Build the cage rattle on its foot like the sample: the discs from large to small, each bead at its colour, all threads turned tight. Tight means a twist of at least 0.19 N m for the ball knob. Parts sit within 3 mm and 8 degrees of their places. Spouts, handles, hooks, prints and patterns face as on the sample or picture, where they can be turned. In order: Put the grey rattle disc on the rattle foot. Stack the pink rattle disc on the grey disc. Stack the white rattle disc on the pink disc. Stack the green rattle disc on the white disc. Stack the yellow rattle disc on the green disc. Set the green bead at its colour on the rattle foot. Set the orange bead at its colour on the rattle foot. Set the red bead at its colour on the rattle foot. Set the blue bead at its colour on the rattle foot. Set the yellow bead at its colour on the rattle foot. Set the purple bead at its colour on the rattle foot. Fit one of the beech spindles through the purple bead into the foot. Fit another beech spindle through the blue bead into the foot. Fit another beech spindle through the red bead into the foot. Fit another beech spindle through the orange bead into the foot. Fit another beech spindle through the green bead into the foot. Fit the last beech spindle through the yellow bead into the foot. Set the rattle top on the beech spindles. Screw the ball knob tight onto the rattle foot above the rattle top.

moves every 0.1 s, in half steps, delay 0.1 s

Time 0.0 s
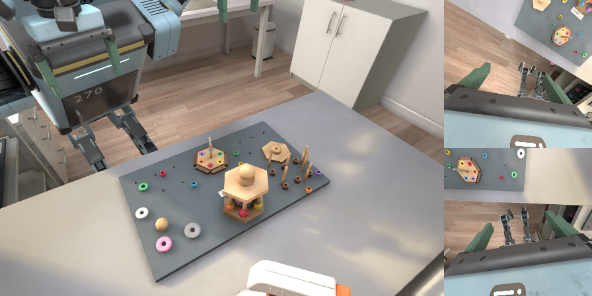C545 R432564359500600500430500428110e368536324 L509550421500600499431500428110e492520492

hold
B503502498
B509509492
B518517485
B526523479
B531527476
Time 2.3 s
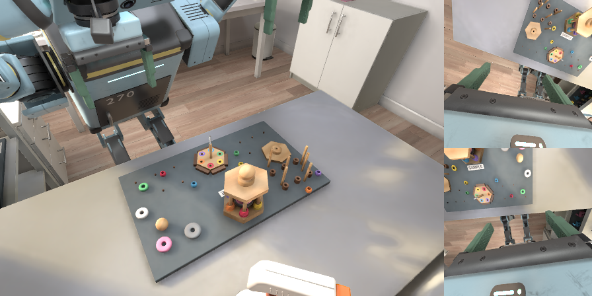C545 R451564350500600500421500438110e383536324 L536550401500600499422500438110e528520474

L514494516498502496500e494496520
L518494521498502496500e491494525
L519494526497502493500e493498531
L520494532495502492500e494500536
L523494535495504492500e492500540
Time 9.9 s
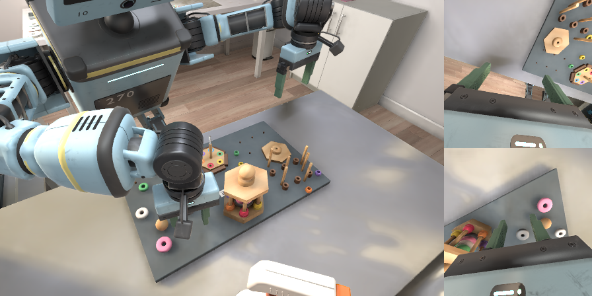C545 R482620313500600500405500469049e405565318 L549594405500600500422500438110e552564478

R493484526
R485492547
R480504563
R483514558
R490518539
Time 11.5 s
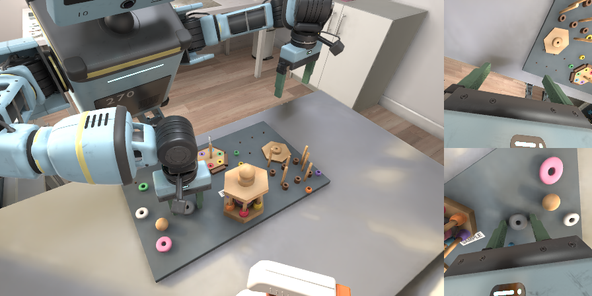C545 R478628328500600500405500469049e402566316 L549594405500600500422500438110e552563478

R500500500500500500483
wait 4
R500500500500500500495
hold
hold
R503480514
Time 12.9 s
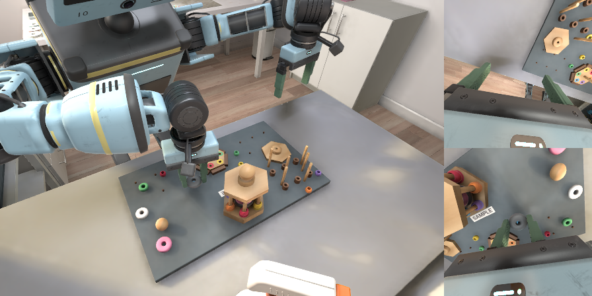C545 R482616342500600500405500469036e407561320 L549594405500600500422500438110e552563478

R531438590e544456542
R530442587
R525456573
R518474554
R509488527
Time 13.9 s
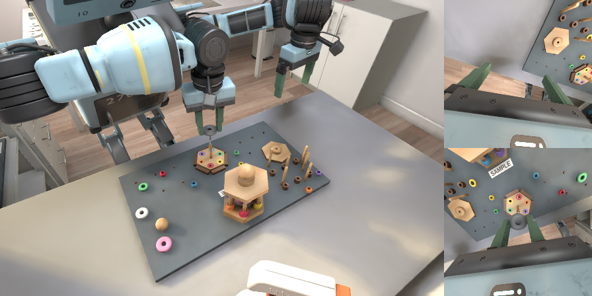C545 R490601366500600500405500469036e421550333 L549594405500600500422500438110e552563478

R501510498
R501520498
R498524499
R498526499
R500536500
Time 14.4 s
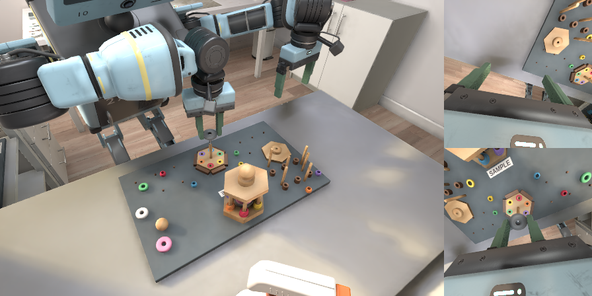C545 R490604366500600500405500469036e421552332 L549594405500600500422500438110e552563478

R500544500
R500548500
R500550500
R502548501e504516498
R500546500
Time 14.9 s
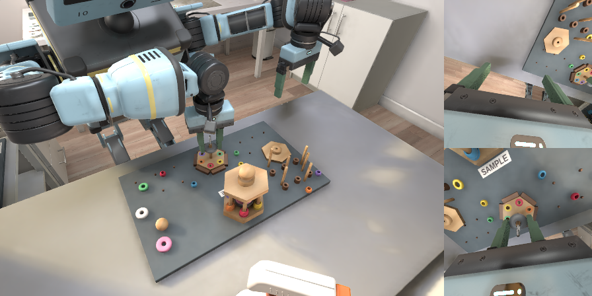C545 R490617366500600500405500469036e422558330 L549594405500600500422500438110e552563478

R500536500
R500526500
hold
R500504500
hold
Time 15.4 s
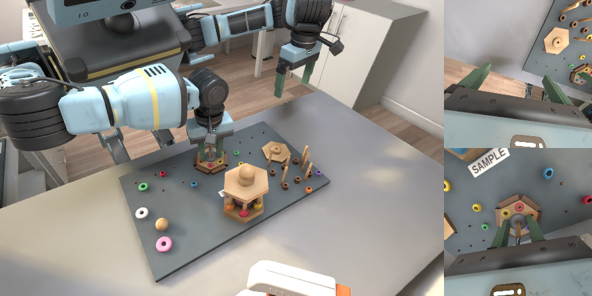C545 R490625366500600500405500469036e423561330 L549594405500600500422500438110e552563478

hold
R500500500500500500510
R500500500500500500507
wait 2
R498496499
R497478493
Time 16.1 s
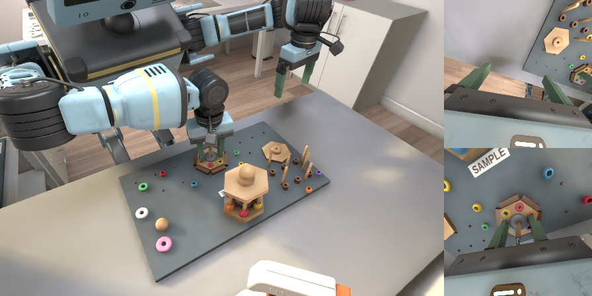C545 R490625366500600500405500469043e423561330 L549594405500600500422500438110e552563478

R493462481
R481470451
R468488419
R463498401
R461500400
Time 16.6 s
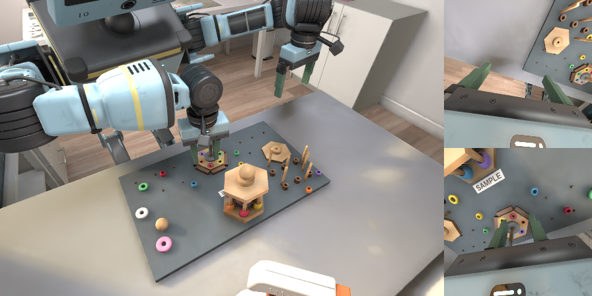C545 R486619356500600500405500469043e415559325 L549594405500600500422500438110e552563478

R461500400e444506469
R462502403e445502475
R463502401
R463500401
R462500403499502502500
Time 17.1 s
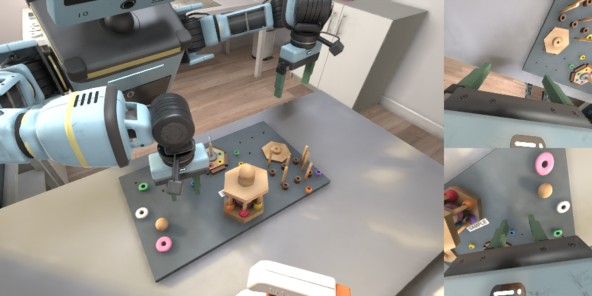C545 R476619328501600500405501469043e400561317 L549594405500600500422500438110e552563478

R462502406
R470508427
R481514451
R492510476
hold
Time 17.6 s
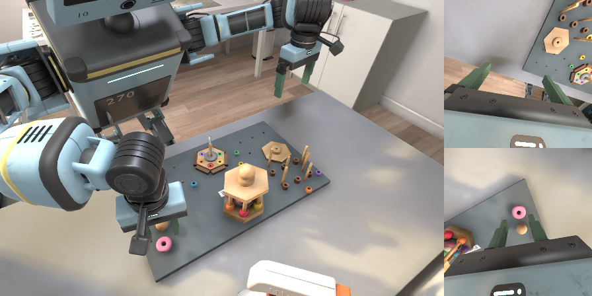C545 R468621306500600500405500469043e391565313 L549594405500600500422500438110e552563478

R500500500
hold
R500502500
R502518501
R502534501
R502534501502498501500e503508499
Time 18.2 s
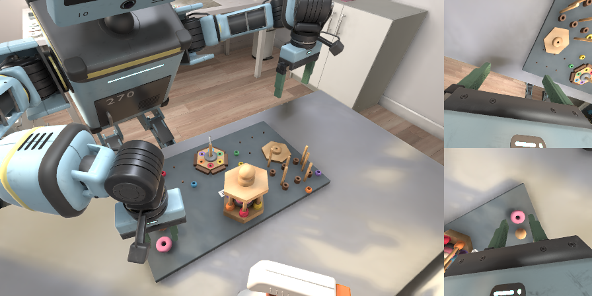C545 R468624305500600500405500469043e391566313 L549594405500600500422500438110e552563478

R500526500
R500514500500500500500 L500500500
hold
hold
R500500500500500500485
hold
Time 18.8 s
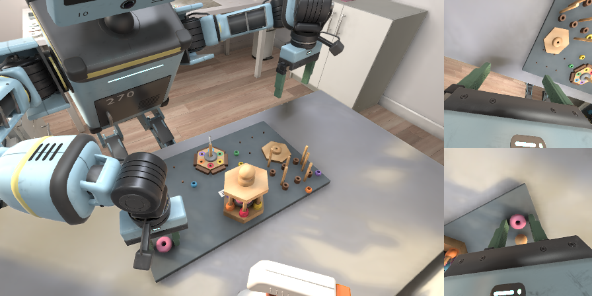C545 R468628305499600501405500469043e391568313 L549594405500600500422500438110e552563478

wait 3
R500500500500500500495
hold
hold
R503476507
R507454519
R519450552
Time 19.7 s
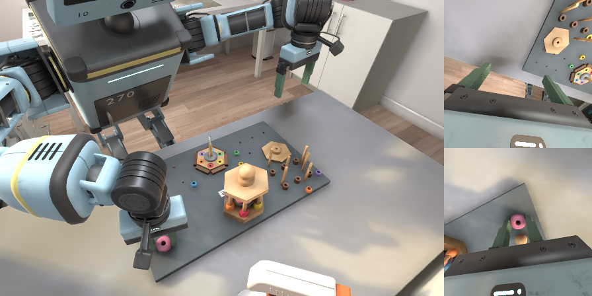C545 R468627306499600501405500469032e391567313 L549594405500600500422500438110e552563478

R532458581
R538462594
R537462599
R537464599e543468525
R537464599
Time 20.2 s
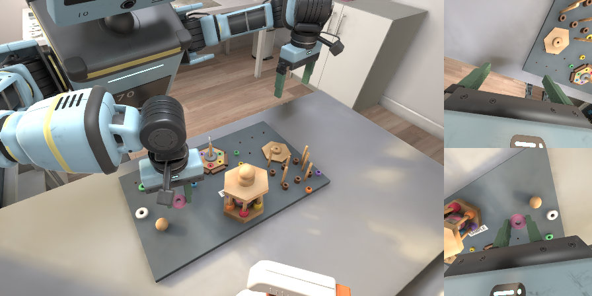C545 R476615327499600500405499469032e399560317 L549594405500600500422500438110e552563478

R537464596
R538464594
R537462596
R536466593
R529476577e541476540
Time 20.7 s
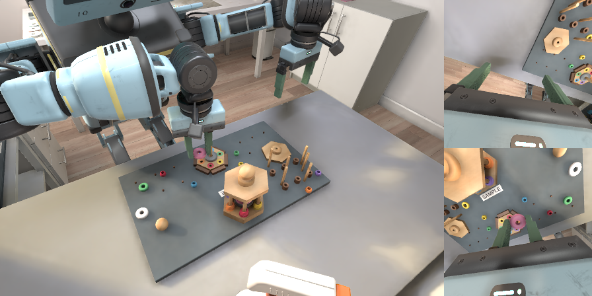C545 R486604353499600500405499469032e414552326 L549594405500600500422500438110e552563478

R522488556
R511496528
hold
R500500500
R500500500
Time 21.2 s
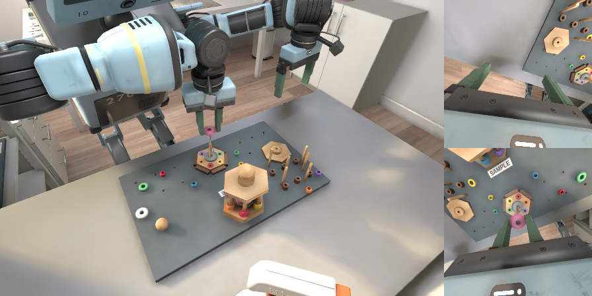C545 R490601366499600500405499469032e421549333 L549594405500600500422500438110e552563478

R500502500
R500510500
R501520498
R501528498498500499500
R500534500
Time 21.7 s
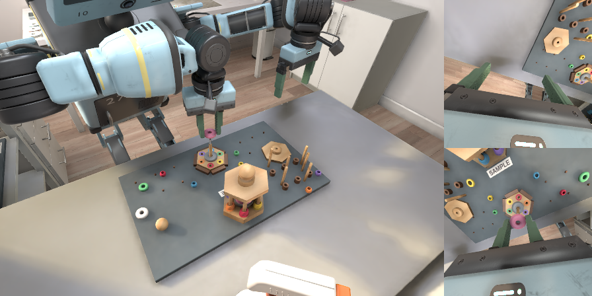C545 R490604366499600500405499469032e421550333 L549594405500600500422500438110e552563478

R500544500
R500552500
R500554500
R500554500
R500544500
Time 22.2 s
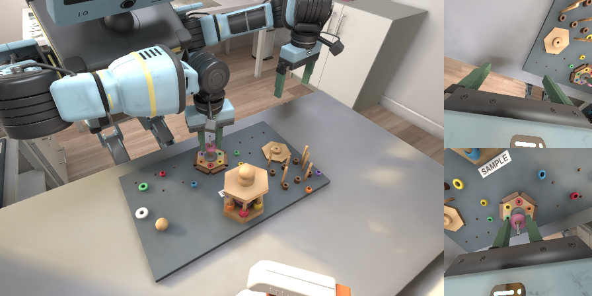C545 R490617366500600500405499469032e422556331 L549594405500600500422500438110e552563478

R500530500
R500514500
R500504500
hold
hold
R500500500500500500510
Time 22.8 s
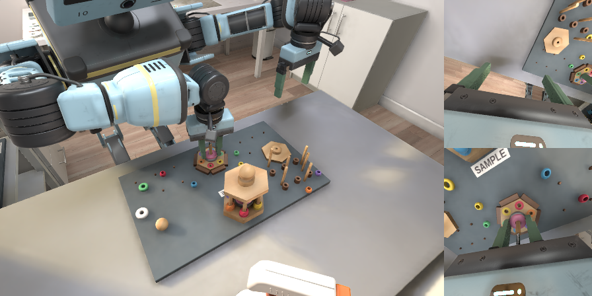C545 R490623366500600500405500469032e423560330 L549594405500600500422500438110e552563478

R500500500500500500507
hold
hold
R499488494
R499468487
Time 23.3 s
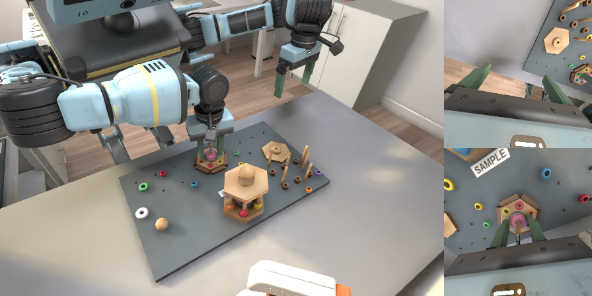C545 R490623366500600500405500469039e423560330 L549594405500600500422500438110e552563478

R495464464e481478493
R489482427
R484498401
R481504394
R469504398
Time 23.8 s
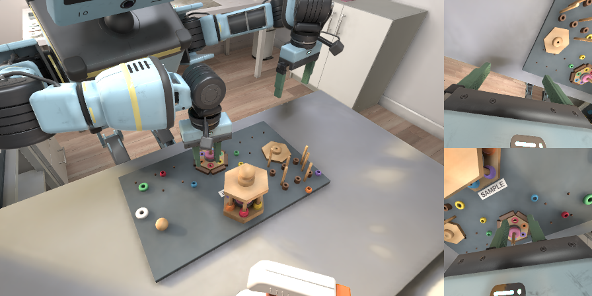C545 R488617352500600500405500469039e416558326 L549594405500600500422500438110e552563478

R451504408500500500500
R429504425
R410504448e408496466
R402504465
R398504474
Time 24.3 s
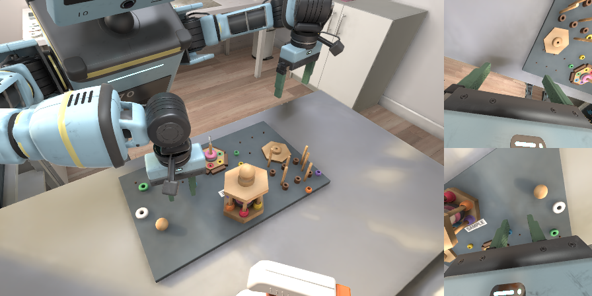C545 R475618330500600500405500469039e396560316 L549594405500600500422500438110e552563478

R408508480
R433514486
R460514492
hold
R498502499
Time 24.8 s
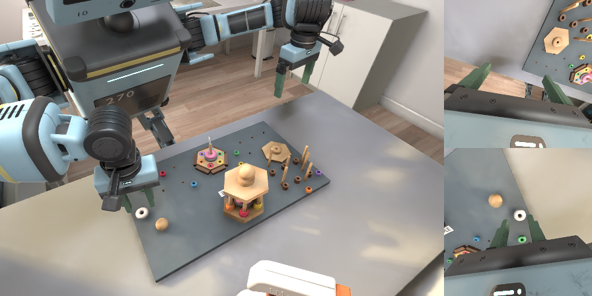C545 R452621324500600500405500469039e376562312 L549594405500600500422500438110e552563478

hold
R500500500
R500508500
R500526500
R500536500e506510499
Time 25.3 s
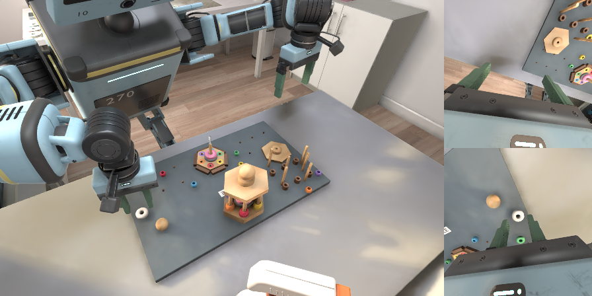C545 R452621324500600500405500469039e376563312 L549594405500600500422500438110e552563478

R500532500
R500520500
hold
hold
R500500500500500500485
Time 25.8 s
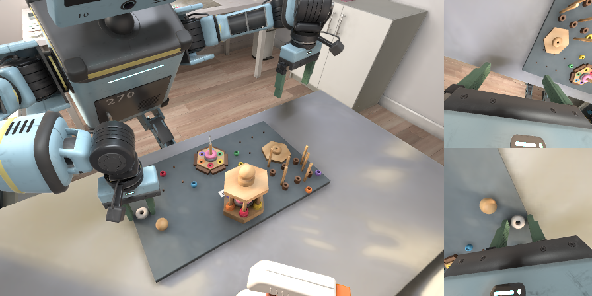C545 R452629324500600500405500469039e376565311 L549594405500600500422500438110e552563478

hold
hold
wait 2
R502500501500500500495
hold
R500500500
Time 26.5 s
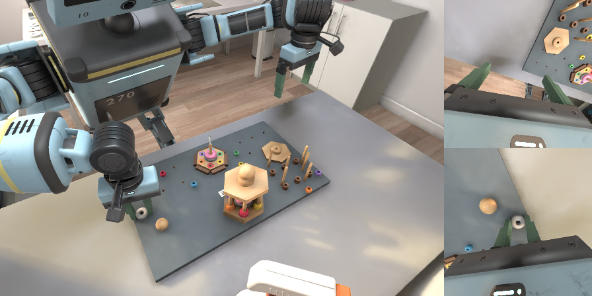C545 R452629324500600500405500469027e376565311 L549594405500600500422500438110e552563478

hold
R500496500
R502478504
R510458511
R532454532
R551456553
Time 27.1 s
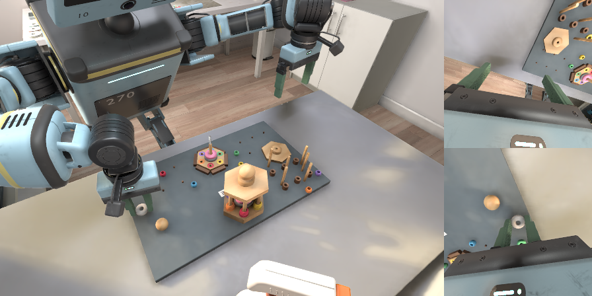C545 R453624325500600500405500469027e377563312 L549594405500600500422500438110e552563478

R560460566e571468519
R565462569e575468523
R565462569e573472527
R562464570e574474532
R564462568e574476537
